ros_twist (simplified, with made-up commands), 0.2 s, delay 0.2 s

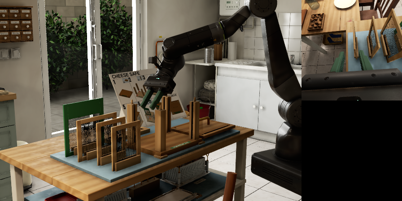R 274 540 220, -27 66 -70, 95 32 -5, 36. Base. Camera -988 1237 535, 85 -48 -20, -49 -87 0

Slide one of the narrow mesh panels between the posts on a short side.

twist: {linear: {x: -0.039, y: 0.144, z: -0.021}, angular: {x: 0.18, y: -0.06, z: -0.06}}
gripper: {position: 0.036}
cmd_vel: {linear: {x: 0.000, y: 0.000}, angular: {z: 0.00}}
